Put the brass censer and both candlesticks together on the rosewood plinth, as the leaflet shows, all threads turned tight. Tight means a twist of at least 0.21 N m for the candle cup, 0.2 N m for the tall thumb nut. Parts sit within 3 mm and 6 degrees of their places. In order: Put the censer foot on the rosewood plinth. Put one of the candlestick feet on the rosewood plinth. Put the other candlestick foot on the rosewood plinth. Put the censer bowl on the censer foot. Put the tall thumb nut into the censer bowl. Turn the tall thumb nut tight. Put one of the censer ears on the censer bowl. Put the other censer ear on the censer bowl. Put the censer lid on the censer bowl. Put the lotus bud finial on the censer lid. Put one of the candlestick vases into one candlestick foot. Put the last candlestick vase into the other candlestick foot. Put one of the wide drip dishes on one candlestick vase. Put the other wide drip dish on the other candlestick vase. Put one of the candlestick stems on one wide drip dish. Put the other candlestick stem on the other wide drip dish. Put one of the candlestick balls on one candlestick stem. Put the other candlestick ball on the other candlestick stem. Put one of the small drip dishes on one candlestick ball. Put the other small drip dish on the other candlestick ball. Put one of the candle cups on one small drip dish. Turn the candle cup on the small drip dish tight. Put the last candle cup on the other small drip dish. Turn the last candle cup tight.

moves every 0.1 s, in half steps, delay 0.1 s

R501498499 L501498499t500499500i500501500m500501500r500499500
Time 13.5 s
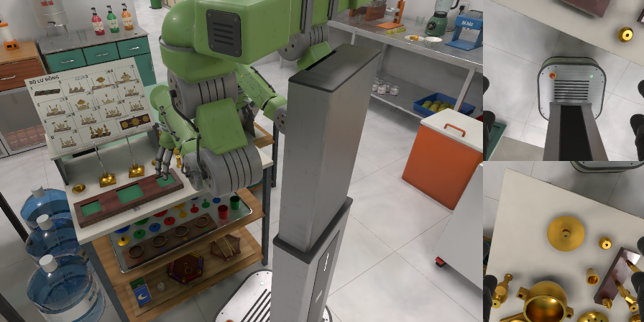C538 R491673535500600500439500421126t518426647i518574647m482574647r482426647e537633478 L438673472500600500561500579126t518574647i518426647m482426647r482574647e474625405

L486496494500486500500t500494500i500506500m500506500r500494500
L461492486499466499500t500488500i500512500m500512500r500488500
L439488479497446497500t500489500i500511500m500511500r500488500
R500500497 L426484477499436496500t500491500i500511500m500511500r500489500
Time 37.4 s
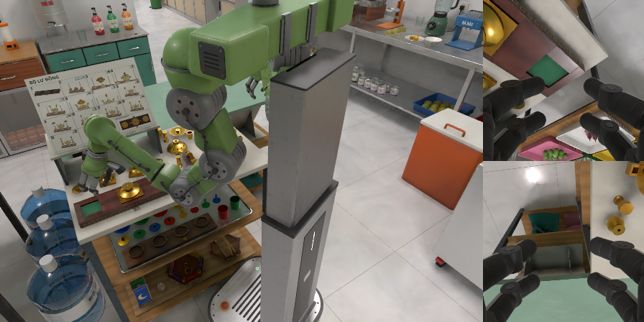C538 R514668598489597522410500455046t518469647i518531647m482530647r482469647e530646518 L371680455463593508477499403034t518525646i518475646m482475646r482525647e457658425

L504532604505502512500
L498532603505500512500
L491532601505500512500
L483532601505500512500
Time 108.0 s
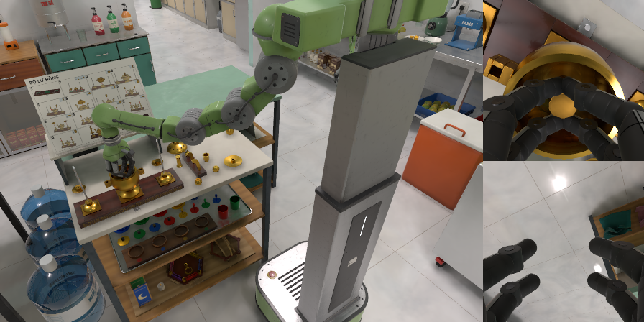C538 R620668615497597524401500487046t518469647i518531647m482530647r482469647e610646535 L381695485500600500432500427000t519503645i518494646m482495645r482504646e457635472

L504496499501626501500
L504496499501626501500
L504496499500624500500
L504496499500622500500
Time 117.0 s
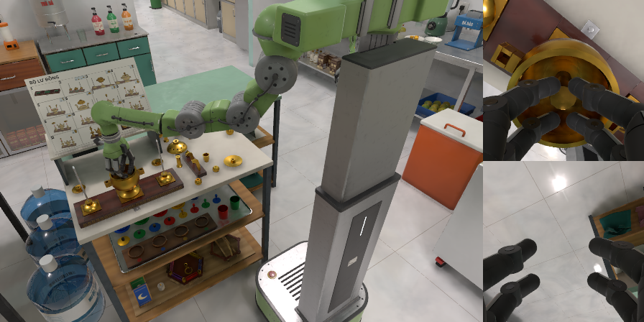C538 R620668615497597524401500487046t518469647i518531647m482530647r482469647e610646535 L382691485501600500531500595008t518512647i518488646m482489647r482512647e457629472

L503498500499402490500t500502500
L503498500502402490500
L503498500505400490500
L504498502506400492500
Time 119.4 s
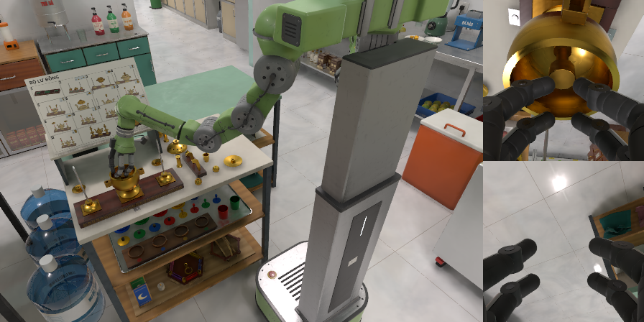C538 R620668615497597524401500487046t518469647i518531647m482530647r482469647e610646535 L379689483473592472572500430015t518516647i518484647m482485646r482516647e469646478

L504496496496440504500
hold
L504498499500496500500
L504496499500500500500
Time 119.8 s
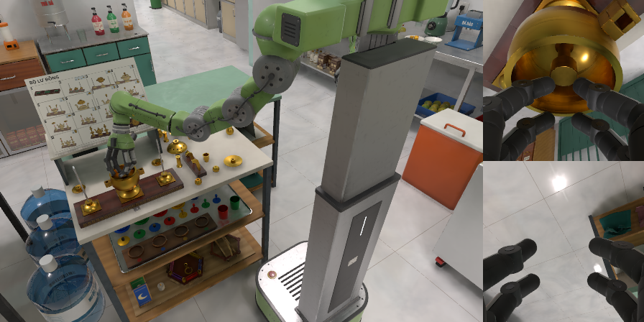C538 R620668615497597524401500487046t518469647i518531647m482530647r482469647e610646535 L380689482486591460595500468015t518516647i518484647m482485646r482516647e462639482

hold
L501498499t500497500i500503500m500502500r500497500
L500504500t500496498i500505498m500505498r500495498
L500510500500502500500t500486494i500520491m500520491r500480491
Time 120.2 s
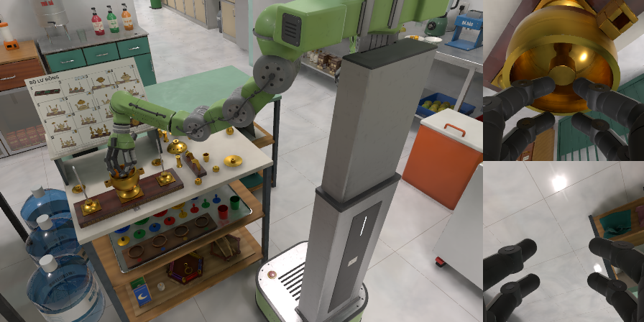C538 R621668615497597524401500487046t518469647i518531647m482530647r482469647e610646535 L381689482487591460595500468014t518515647i518485647m482485646r482515647e462639482

L500520497t500499500i500501500m500501500r500499500
L500526494500506500500t500491497i500511496m500511496r500489496
L498528494500526500500t501482491i500520489m500522488r500478487
L495528497499548499500t501478488i500527482m500528482r500471481
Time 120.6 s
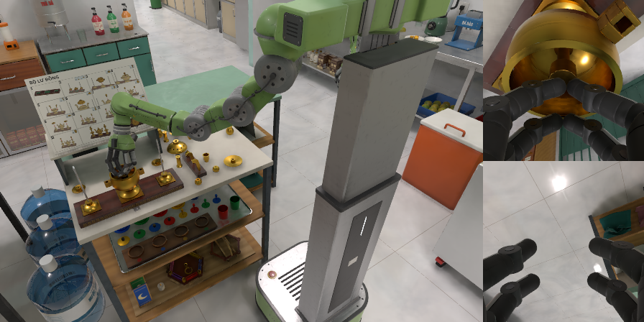C538 R621668615497597524401500487046t518469647i518531647m482530647r482469647e610646535 L380690482486591460594500467000t518510644i518494644m482493644r482507644e461639482

L490526498499562499500t501481491i500522486m500524485r500475485
L490526498500564500500t501484492i500519488m500521487r500479487
L490526498499566501500t501485493i500517489m500520488r500480488
L492526500499564501500t500486493m500519488r500481488
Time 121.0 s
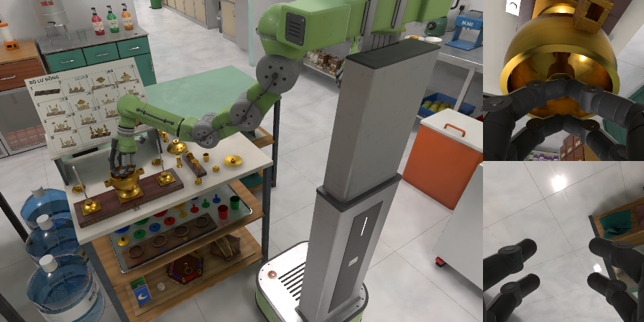C538 R622668615497597524401500487046t518469647i518531647m482530647r482469647e610646535 L380690483473591469575500434000t518508643i518498642m482495643r482505643e468646479

L490526501499564501500i500517489m500519487r500481487
L490526501499566501500t500487492i500517488m500519486r500480486
L491524502500566503500t500486492i500519487m500520485r500479485
L490524504500564503500t500483489i500523482m500525481r500475481
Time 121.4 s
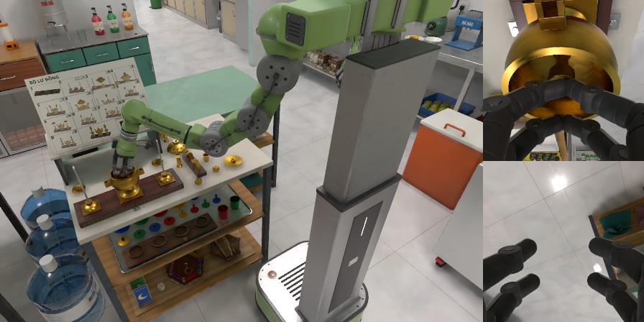C538 R622668615497597524401500487046t518469647i518531647m482530647r482469647e609646535 L379691484462591484538500407000t519507642i518497641m482495642r482505642e474651474

L491522505500564503500t499480488i500528479m500530478r500471478
L491522505501566501500t499479488r500470478
L493522507501566501500t499480490i500529480m500530479
L496518504501566501500t500512506i500491505m500492504r500508504
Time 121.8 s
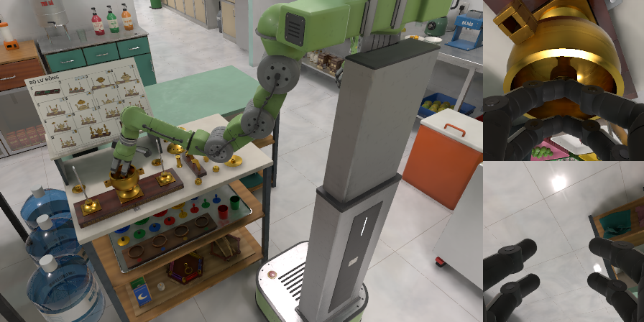C538 R621668615497597524401500487046t518469647i518531647m482530647r482469647e609646535 L379691486458591503493500400000t519505639i518496640m482495641r482504641e477653470

L498502504501566501500t500502502i500505499m500506498r500495498
L500486503500562500500t500494498i500516492m500517491r500484491
L499484501501540501500t500495498i500513494m500515493r500486493
L499488499t500508505i500487506m500489505r500511505
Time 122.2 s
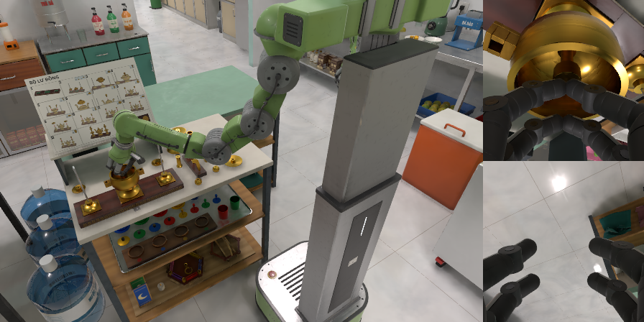C538 R621668615497597524401500487046t518469647i518531647m482530647r482469647e610646535 L379690487464591521450500413000t518508642i518496641m482494642r482505642e475652466

Li500487506m500489505
Lm500491504r500509504
Lt500502501i500495501
hold
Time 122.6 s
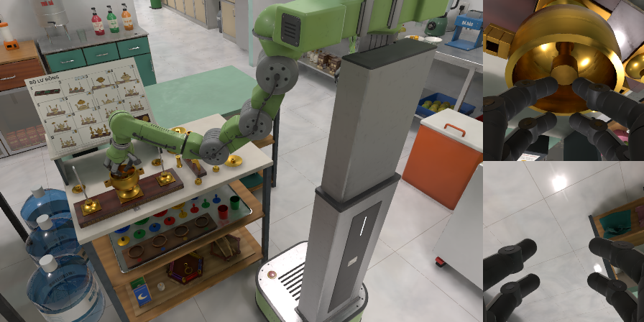C538 R620668615497597524401500487046t518469647i518531647m482530647r482469647e609646535 L378689487465591524445500417014t519515647i518486647m482486646r482515646e474651466

L500486500t500503500i500497500m500496500r500504500
L500460500i500497500
L509440513499494499500m500497500r500503500
L526440538497482497500m500499500
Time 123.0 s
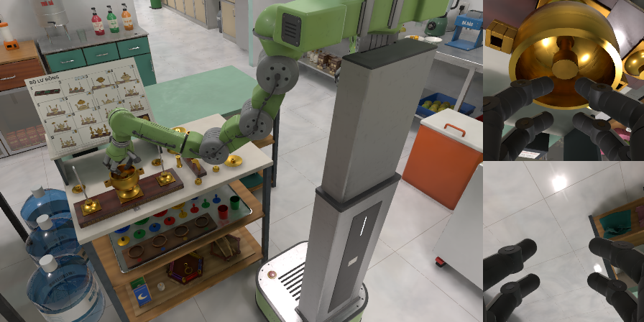C538 R620668615497597524401500487046t518469647i518531647m482530647r482469647e610646535 L378685488465591524445500417019t519518647i518483647m482482647r482518647e474650466

L540454563497472497500
L548474581497466497500
L552496588499464496500
L549506588499462496500
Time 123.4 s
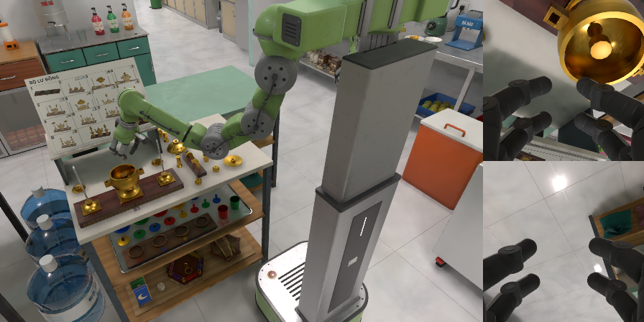C538 R621668615497597524401500487046t518469647i518531647m482530647r482469647e610646535 L386676501463592515463500407021t519519647i518482647m482481647r482519647e477650475

L548514581498462494500
L551516575498464494500
L558520569500464494500
L566518559500462494500
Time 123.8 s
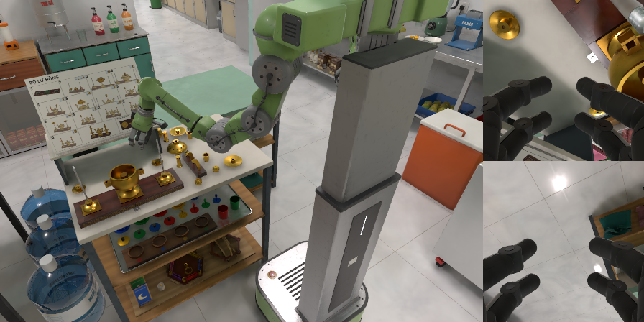C538 R620668615497597524401500487046t518469647i518531647m482530647r482469647e610646535 L394679516464593505486499401021t519519647i518482647m482481647r482519647e480651482

L574516547500462494500
L582512534502462496500
L586512525502462496500
L592512520502462493500
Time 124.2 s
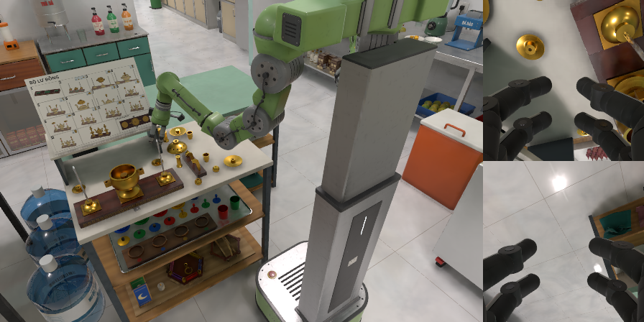C538 R621668615497597524401500487046t518469647i518531647m482530647r482469647e610646535 L408682527466594495513500401021t519519647i518482647m482481647r482519647e487652487

L594512518502464493500
L597514518502464493500
L587522516500466494500
L569534511502472496500
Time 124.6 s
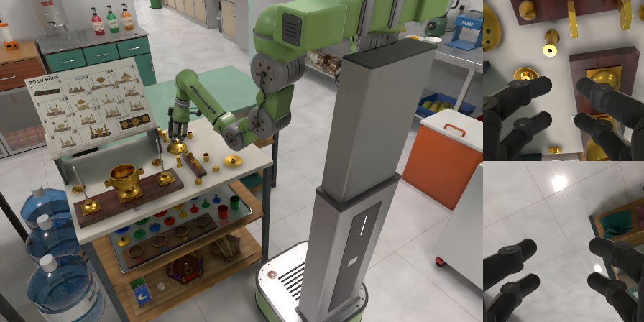C538 R621668615497597524401500487046t518469647i518531647m482530647r482469647e610646535 L428685532472595489539500408021t519519647i518482647m482481647r482519647e495655488

L541542504502482496500
L514546495500490497500
L496534493
hold
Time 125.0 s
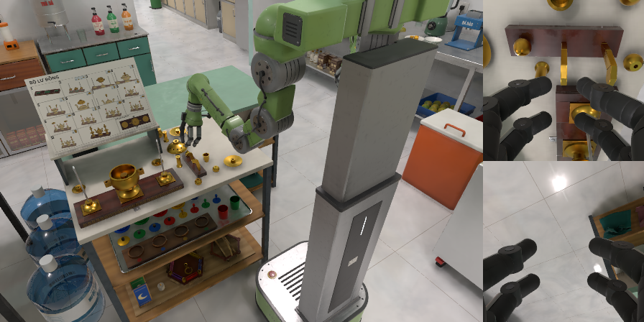C538 R621668615497597524401500487046t518469647i518531647m482530647r482469647e610646535 L437693533476596485552500415021t519519647i518482647m482481647r482519647e500658487

hold
hold
hold
hold
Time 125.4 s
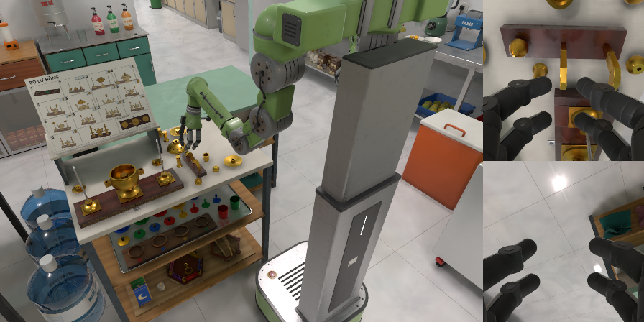C538 R621668615497597524401500487046t518469647i518531647m482530647r482469647e610646535 L437695533476596485552500415021t519519647i518482647m482481647r482519647e500658486

hold
L497500497
hold
L500500497
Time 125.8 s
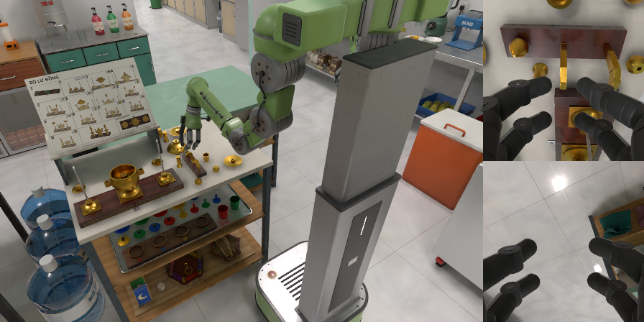C538 R621668615497597524401500487046t518469647i518531647m482530647r482469647e610646535 L436695533476596485552500415021t519519647i518482647m482481647r482519647e500658486

hold
hold
L498512494501498499500
L495524494503496497500
L492532494
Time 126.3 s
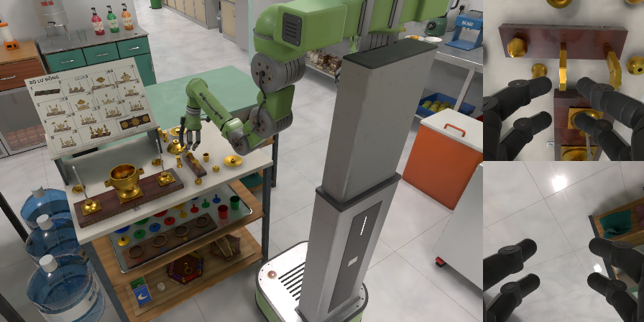C538 R621668615497597524401500487046t518469647i518531647m482530647r482469647e610646535 L436698532477596485553500415021t519519647i518482647m482481647r482519647e500659486

L492534494
L493530493
L495524494
L496516496
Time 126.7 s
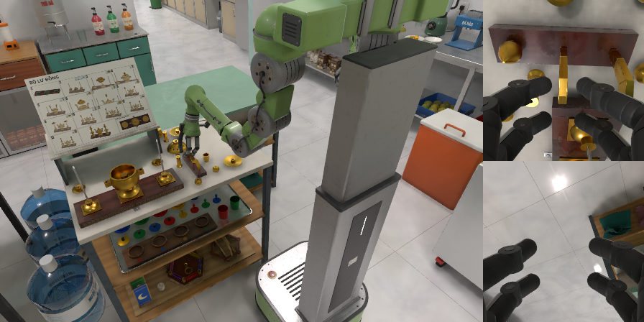C538 R621668615497597524401500487046t518469647i518531647m482530647r482469647e610646535 L435703531478596485554500416021t519519647i518482647m482481647r482519647e500660485

L499512496
L499506496
L500502497
hold
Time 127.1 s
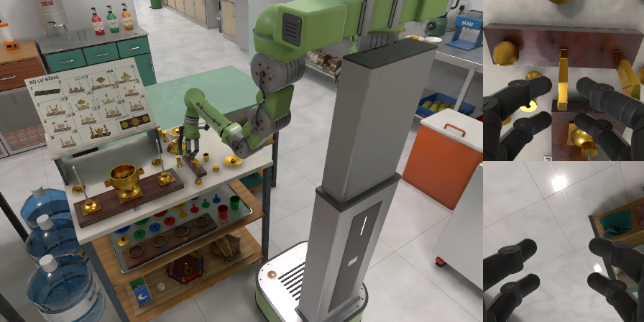C538 R621668615497597524401500487046t518469647i518531647m482530647r482469647e610646535 L434706531477596486554500416021t519519647i518482647m482481647r482519647e500661485

Lt500497500i500503500m500503500r500497500
Lt500494500i500505500m500505500r500495500
Li500505500m500505500r500495500
Lt500494500i500505500m500505500r500495500
Lt500494500i500505500m500505500r500495500
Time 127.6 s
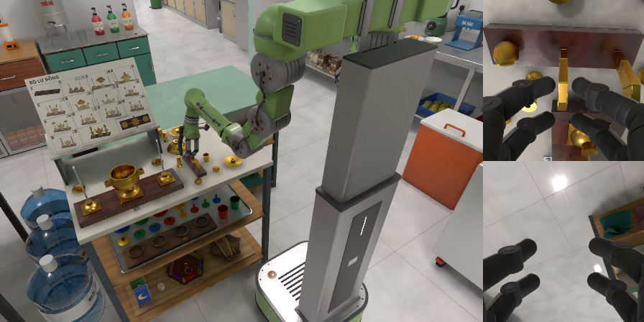C538 R621668615497597524401500487046t518469647i518531647m482530647r482469647e610646535 L434706531477596486554500416012t519514647i518485647m482485647r482515647e500661484

Lt500494500i500505500m500505500r500495500
Lt500499500i500501500m500506500r500494500
Lm500506500r500494500
Lt500497499i500504499m500502499r500498499
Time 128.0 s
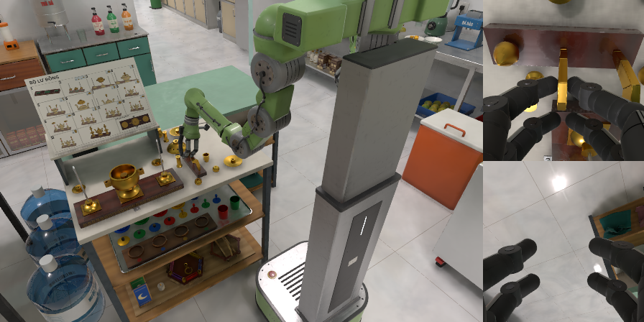C538 R621668615497597524401500487046t518469647i518531647m482530647r482469647e610646535 L434706531477596486554500416005t519509648i518488647m482491647r482509647e500661484

Lt500484492i500521490m500517490r500483490
Lt500473485i500536478m500532478r500468478
Lt500467478i500545466m500540468r500460468
Lr500461469
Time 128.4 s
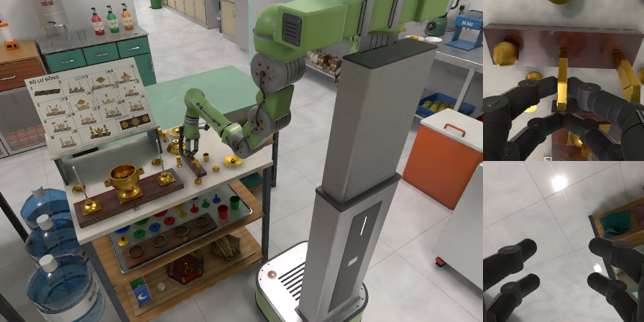C538 R621668615497597524401500487046t518469647i518531647m482530647r482469647e610646535 L434706531477596486554500416002t519507646i518489647m482495645r482505645e500661484

Lt500469479m500538470r500462470
Li500544467
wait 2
L501472499
L497444497
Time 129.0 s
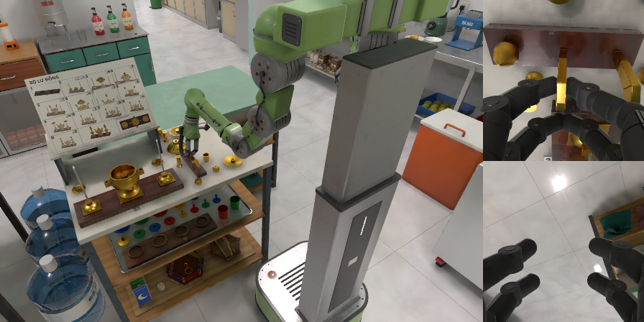C538 R621668615497597524401500487046t518469647i518531647m482530647r482469647e610646535 L434706531477596486554500416001t519506646i518489647m482496645r482505645e500661484

L483422493
L465416488
L443418481499500501500
L424426474
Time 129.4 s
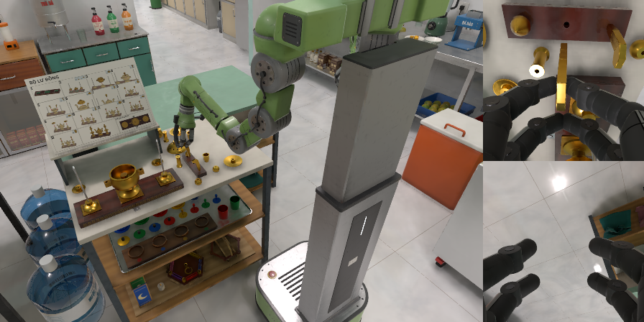C538 R621668615497597524401500487046t518469647i518531647m482530647r482469647e610646535 L429690529477596486554501416001t519506646i518489647m482496645r482505645e496657487

L414436467
L413440462501500501500
L416442457
L418444450500500503500
